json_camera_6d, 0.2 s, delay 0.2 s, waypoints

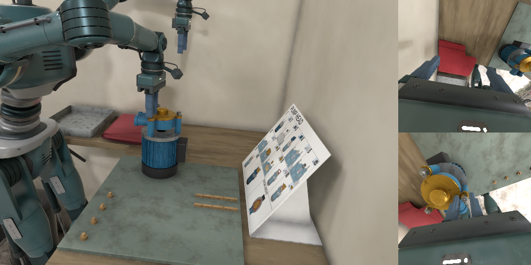R -148 -64 945, -9 92 37, -24 34 -91, 23. L -69 -343 1244, -8 92 38, -8 37 -93, 110. Base. Camera 553, 8 -92 -38
{"right": {"position": [-0.148, -0.064, 0.945], "rotation": [0.967, 0.169, -0.193, -0.241, 0.342, -0.908], "gripper": 0.023}, "left": {"position": [-0.069, -0.343, 1.244], "rotation": [0.993, 0.106, -0.045, -0.082, 0.369, -0.926], "gripper": 0.110}, "base": [0.000, 0.000, 0.000]}

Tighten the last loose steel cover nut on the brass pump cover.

{"right": {"position": [-0.148, -0.064, 0.945], "rotation": [0.827, -0.141, 0.545, 0.556, 0.352, -0.753], "gripper": 0.023}, "left": {"position": [-0.069, -0.343, 1.244], "rotation": [0.993, 0.106, -0.045, -0.082, 0.370, -0.925], "gripper": 0.110}, "base": [0.000, 0.000, 0.000]}
